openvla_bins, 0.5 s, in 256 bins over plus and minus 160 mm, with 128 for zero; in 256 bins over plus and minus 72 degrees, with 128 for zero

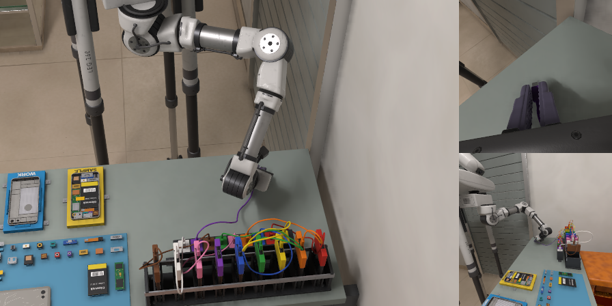R 86 48 2042, 30 -14 94, 90 36 -23, 11. Base. Camera 1624, 3 -64 -77

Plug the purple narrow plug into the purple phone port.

85 110 64 99 105 170 0 128 128 128
